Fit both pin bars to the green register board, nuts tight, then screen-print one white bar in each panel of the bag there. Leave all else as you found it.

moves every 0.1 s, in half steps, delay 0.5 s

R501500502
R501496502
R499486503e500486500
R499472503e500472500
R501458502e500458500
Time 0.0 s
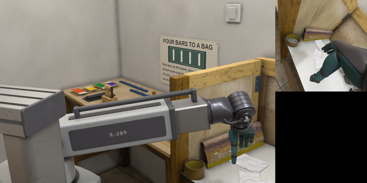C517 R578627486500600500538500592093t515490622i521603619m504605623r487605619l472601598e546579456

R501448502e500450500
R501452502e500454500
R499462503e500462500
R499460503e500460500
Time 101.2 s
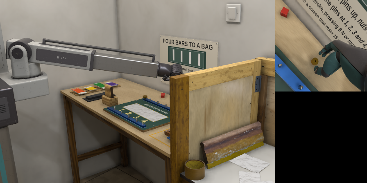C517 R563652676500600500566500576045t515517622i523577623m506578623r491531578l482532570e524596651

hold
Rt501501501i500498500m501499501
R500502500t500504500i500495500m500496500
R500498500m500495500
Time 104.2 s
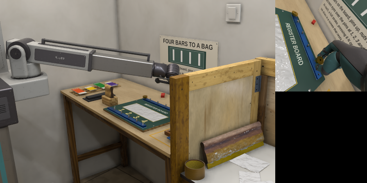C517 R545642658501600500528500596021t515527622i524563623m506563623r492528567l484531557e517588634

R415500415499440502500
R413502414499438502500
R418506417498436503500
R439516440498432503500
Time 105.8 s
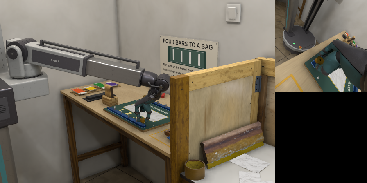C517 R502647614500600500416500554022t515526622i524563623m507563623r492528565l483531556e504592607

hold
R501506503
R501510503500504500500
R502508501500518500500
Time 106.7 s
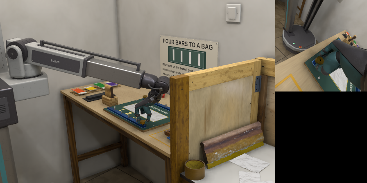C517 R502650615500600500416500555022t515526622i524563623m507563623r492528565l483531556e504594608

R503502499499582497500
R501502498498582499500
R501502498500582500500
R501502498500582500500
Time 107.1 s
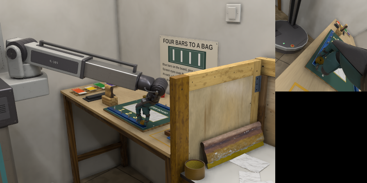C517 R502650615500600500442500581022t515527622i524563623m506563623r492529564l483531556e498594601

R501502498498582499500
R501502498498580499500
R499502497499582497500
R499502497499580497500
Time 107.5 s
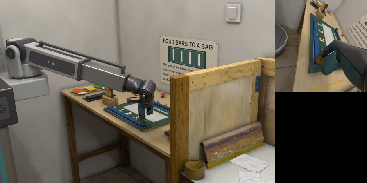C517 R502650615500600500498500600021t515527622i524563623m506564623r492529564l483531556e484594595

R498502499498564499500
R498502499498548499500
R500502500498528499500
Rt503521493i497486497m499489496
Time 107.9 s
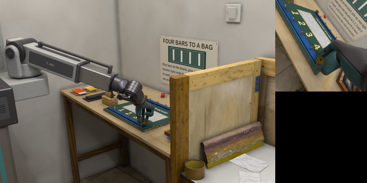C517 R502650614499600500554500584021t515527622i524564623m506564623r492529564l483531556e469593597

hold
hold
R500502500499518502500
R502502501499538502500
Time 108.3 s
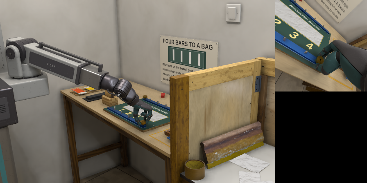C517 R502650614500600501587500550021t516528622i524564623m506564623r492529564l483531556e458593605

R500502500499560502500
R500502500497576501500
R500502500498584499500
R497504501498586499500
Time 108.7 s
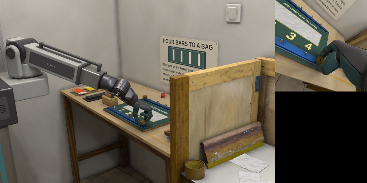C517 R502650614500600501590499545021t516528622i523564623m505563623r492529564l483531556e456593607

R499504502497586501500
R500502500497586501500t501521492m500491496
R498502499497586501500
R498502499497586501500
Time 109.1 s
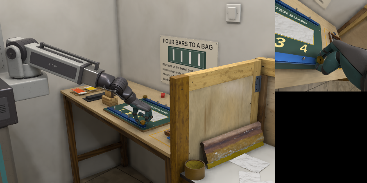C517 R502650614499600501600501507021t516527622i523564623m505563623r492529564l483531556e453592614

R500502500497588501500
R499502502497588501500
R497502501499586502500
R499500502499586502500
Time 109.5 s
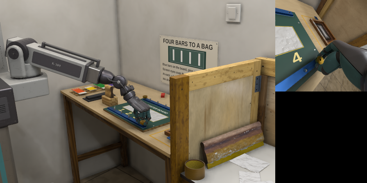C517 R502650614500600501585501448021t516527622i523564623m505563623r492529564l483531556e453592628

R499500502499588502500
R499502502499586502500
R499500502499584502500
R499500502501584503500
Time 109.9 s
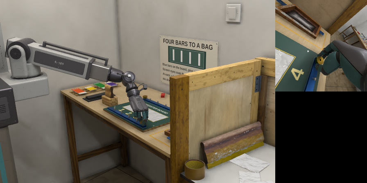C517 R502650614501600501538500407021t515527622i523563623m506563622r492529564l483531556e464593639

R499502502502584501500
R499500502500584500500
R501500503499584502500
R501500503501582503500m500493497
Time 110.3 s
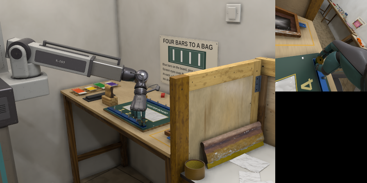C517 R502650614501600500468500405021t515527622i523563623m506562622r492529564l483531556e485594641

R501500503502566501500
R501500503502548501500
R501500503500526500500t502520494i499490498m500494498
R501500503500510500500t502517495i499491498m500495499
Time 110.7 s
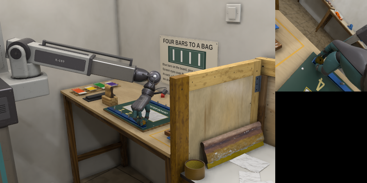C517 R501650614501600500424501435021t515526622i523563623m506562622r492529564l483531556e496594636

Ri499492498m500495499
Rt502519494i498491498m500494498
Rt502516495i499492498m500495498
R499502502500498500500t501505499i500497499m500498499r500500499
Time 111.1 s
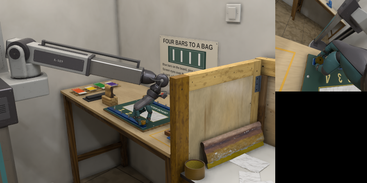C517 R501650614500600500402500480021t514526622i523562623m506562622r492529564l483531556e504595626

R501502503500496500500t500499500i500501500m500501500r500500501l500500499
Rr499500500l499500500
R502500501500496500500t500499500i499501500m500501500r500500499l500500501
R500500500500482500500i500501500m500501500r500500499l500500501
R502500501500462500500t500497500i500503500m500503500l501500500
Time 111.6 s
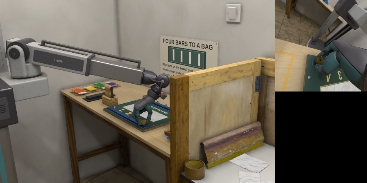C517 R501650614500600500401500484022t514526622i524562623m506563623r492529564l483531556e504595625

R502498501500436500500t500494500i500508500m500508500r500500503l500500502
R502498501500418500500t500493500i500510500m500510500r500501506l500499506
R501498503500408500500t500497500l500500510
R502498501498406499500t501500500l500501510
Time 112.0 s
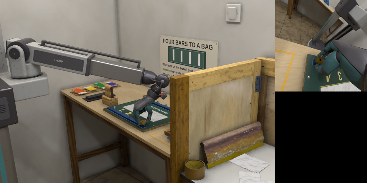C517 R501650614500600500402500478026t514524622i524565623m506564623r492529564l483531556e504595626

R502498501498404499500t501502500r499501503
R502498501498406499500r499501503l500501505
R502498501498406499500t500501500r499501503
R502498501498406499500r500501503
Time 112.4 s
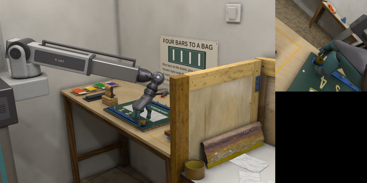C517 R502650615500600501429500430041t514518622i524574623m506574623r492530570l483530561e495594637

R500498500501406498500r500501502l501501502
R500498500501404498500r500500502
R500500500501406498500
R499500502501406498500
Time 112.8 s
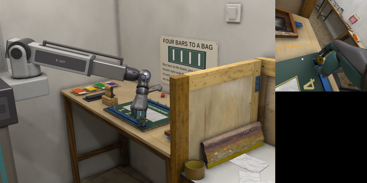C517 R502650615499600500482500402040t515520622i524575623m506575623r492531574l482531568e482593642

R501500503501408498500
R500500500501408498500l500500501
R500500500501410498500
R501500498501414498500
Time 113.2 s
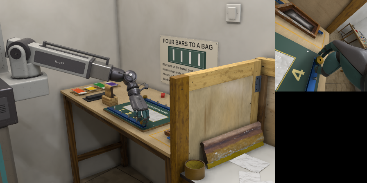C517 R502650615499600500556501417040t515520622i524575623m506575623r492532577l482532570e460592636

R501500498501412498500
R503500499503408499500
R503498499503406499500
R503498499504406498500
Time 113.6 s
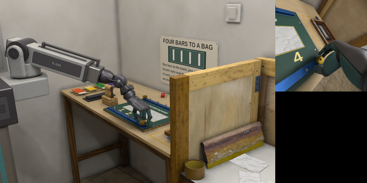C517 R502650615499600500593501462040t515520622i524575623m506575623r492531578l482532570e453592627

R503498499503404499500
R503500499502406501500
R502500501503406502500
R502500501503406502500
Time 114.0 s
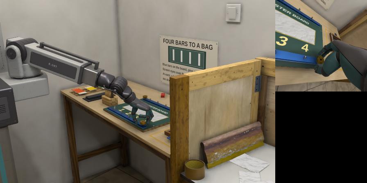C517 R501650614499600499596501527040t515520622i524575623m506575623r492531578l481532571e453592613

R503498499502406501500
R503500499501406503500
R502500501501406503500
R502500501501406503500
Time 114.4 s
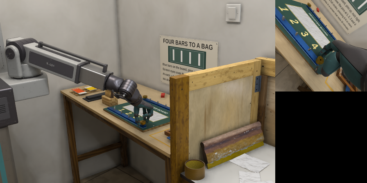C517 R502650615501600499549501587040t515520622i524575623m506575623r492531578l481532571e469593598

R503498499501406503500
R503498502501408503500
R503498502501420503500
R502500501501438503500
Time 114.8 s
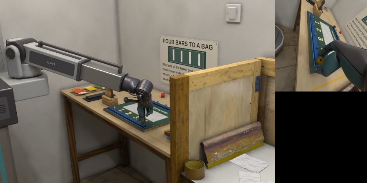C517 R502650614501600499482501598040t515520622i524575623m506575623r492531578l481532571e487594596

R502500501499464502500
R502500501499486502500
hold
hold
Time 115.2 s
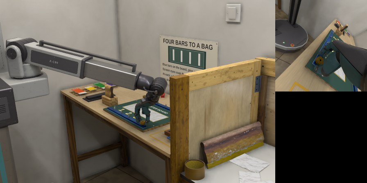C517 R502650614501600500426500567040t515520622i524575623m506575623r492531578l481532571e501594604

R499500502t500503500i500497500m500497500
Rt500505500i500495500m500495500
R499500502500502500500t500505500i500495500m500495500
Rt500504500i500495500m500495500
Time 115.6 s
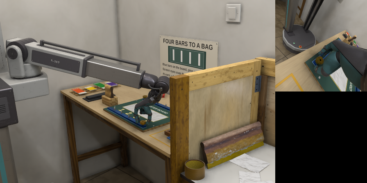C517 R502650614500600500416500554040t515520622i524575623m506575623r492531578l481532571e504594607

Rt500504500i500495500m500495500
Rt500504500i500495500m500495500
Rt500499500i500494500m500495500
R501498503500502500500i500494500m500499500
R501500503500516500500i500494499
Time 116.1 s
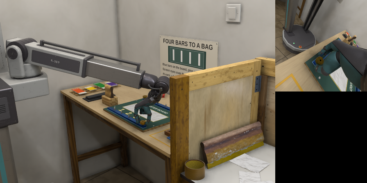C517 R502650614500600500416500555031t515524622i524571623m506570623r492531578l481532571e503594607

R502500501500536500500t500507498i499497499m500496498l501500500
R500500500498560499500t501515496i498495499m500492497r500499496l501500497
R500500500500578500500i498495499l502499496
R502500501500586500500t502513496i499493498m500491497r500499496
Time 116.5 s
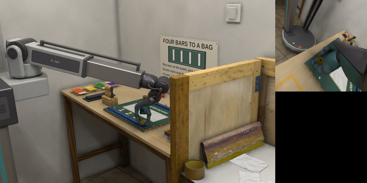C517 R502650614500600500417500555025t515525622i524565623m506566624r492531578l481532571e503594607

R502500501500588500500t502515496i499492498m499490497r500499496l502500496
R502500501500590500500t502517495i499491498m499489496r500499496l502500496
R502500501498588499500t502519494i498490497m499488495r500499496
R502500501499588497500m500488495r500499496l501499496
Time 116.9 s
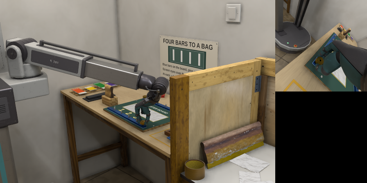C517 R502650614500600500433500574022t515527622i524563623m506565623r492531577l482532570e499594602

R502500501499588497500i498489497m500487495r500499496l500499496
R500500500498590499500t502519493r500499496
R500500500498588499500r500499496l500500498
R500502500498588499500i498490497r500500496l501501498
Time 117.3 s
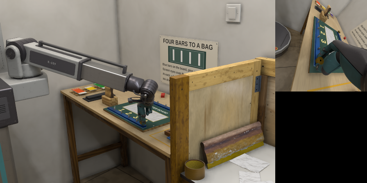C517 R502650614499600500491500600021t515528622i524563623m506565623r492530573l483531564e486594595

R500502500498588499500
R500500500498588499500
R500500500498588499500t503518494m499486494r500500497
R500502500497586501500
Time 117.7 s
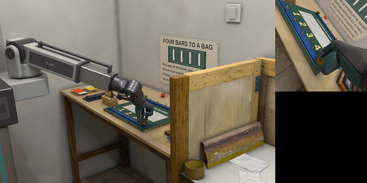C517 R502650615499600500560500580020t515528621i524562623m507565623r492528568l483530559e464593600

R500502500497584501500
R499502502497584501500
R499502502497584501500
R500500500497586501500
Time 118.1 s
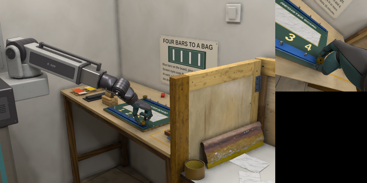C517 R502650615500600501594500534020t515529621i525563623m507565623r492529565l483531557e455592608

R500500500496588502500
R500500500496590502500
R500500500496590502500
R500500500497588501500
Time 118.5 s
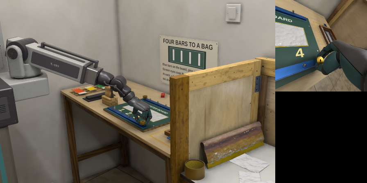C517 R502650615500600501596500473020t516529621i525563623m507565623r492528564l483531557e451592622

R500500500499588502500
R500500500499588502500
R499500502499590502500
R499500502499588502500t500519494m499488495
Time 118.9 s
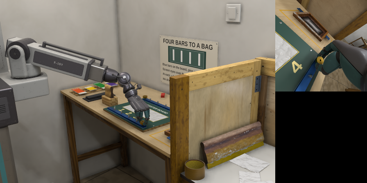C517 R502650614501600501561501421020t516528622i524563623m507565623r493528564l483531557e458592635

R500500500501588503500
R499500502501588503500
R499500502499588502500
R499500502500586500500
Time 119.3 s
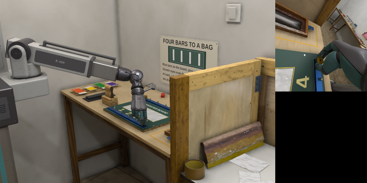C517 R502650614501600500500500400020t517528622i524563622m507564623r493528564l483531557e474593642

R499500502502586501500
R499500502502572501500
R501500503500556500500
R501500503500532500500
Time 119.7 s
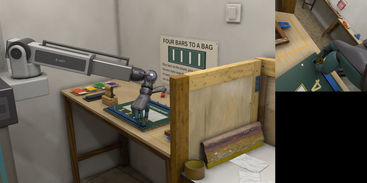C517 R502650614500600500433500426020t516528622i524563622m507564623r493528564l483531557e495594637

Rt500514495i498493498m499490496
Rt500515495
Rt500517494i498492498m499489495
R501500503t500516495m499490496
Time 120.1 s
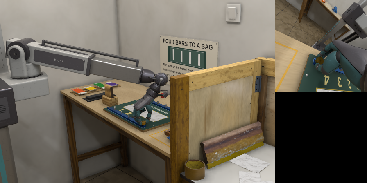C517 R502650614500600500405500470020t516528622i524562622m507564623r493528564l483531557e503594628

Rt500507498i500497499m500496498r500500499
Rt500499500i501500500m501500500r500500499l500500499
R501500503500498500500i500501500m501501500r499500500l499500500
R501500503500496500500t500499500m500501500r499500500l500500501
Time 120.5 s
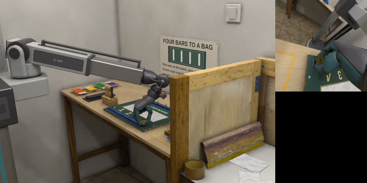C517 R502650614500600500401500484021t515528622i524563622m506564623r493528564l483531557e505594625

R502500501500484500500t500499500i499501500r500500501l500500501
R502500501500466500500t500498500i500502500m500502500r501500500l501500500
R501500503500440500500t499494500i500507500m500507500r500500502l500500502
R501500503500420500500t499493500i500510500m500509500r499501505l501499505
R502500501498408499500t499496500r499501506l500501507
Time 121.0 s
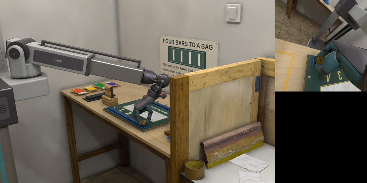C517 R502650614500600500401500484024t516526622i525564623m507566623r492528564l483531556e505594625

R502500501498406499500m500503500l500501510
R499498502498406499500r500501503
R499498502498406499500r500501503l500501506
R501500503498404499500r500501503l500501505
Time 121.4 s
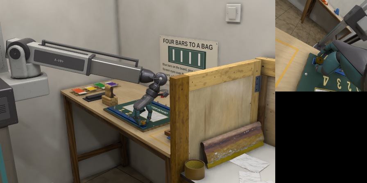C517 R502650614500600501412501453032t516522622i524569623m506570623r492528566l483531558e502594630

R501500503498404499500r499501503l500501502
R502500501498406499500r499501503l500501502
R500500500500404500500
R500500500501404498500r500500501
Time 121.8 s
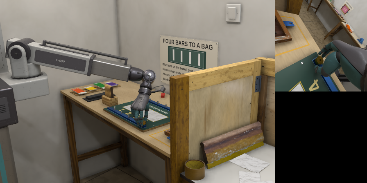C517 R502650614500600501461501408041t515519622i524575623m506575623r492530573l482531567e488594640

R500498500501406498500
R499500502501408498500
R499500502501410498500
R500500500501410498500
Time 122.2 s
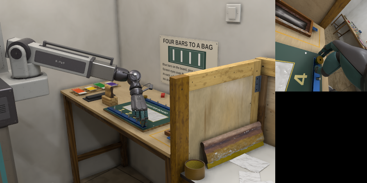C517 R502650615499600500530500405041t515519622i524575623m506575623r491531578l482532570e469593641

R501500498501412498500
R501500498501412498500
R503498499501410498500
R503498499504406498500
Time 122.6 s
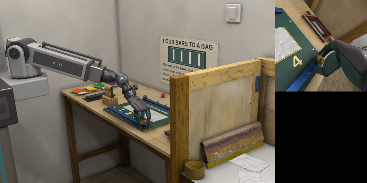C517 R501650615499600500584501445041t515520622i524575623m506575623r491531578l482532570e455592631

R503500499503406499500
R503498499503404499500
R503498499503404499500
R503500499503404499500
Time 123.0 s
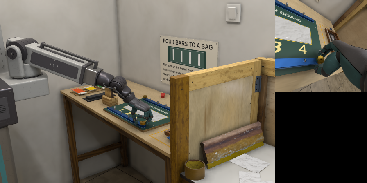C517 R501650615499600499599501515041t515520622i524575623m506575623r491531578l482532570e452592614

R503500499502406501500
R503500499501408503500
R503500499501406503500
R503500499501404503500
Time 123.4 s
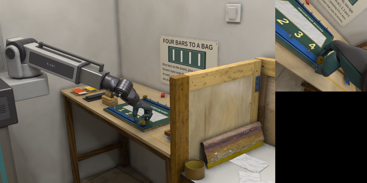C517 R501650615500600499566500575041t515520622i524575623m506575623r491531578l482532570e463593600

R502498501501404503500
R502498501501406503500
R502500501501406503500
R503500499499416502500
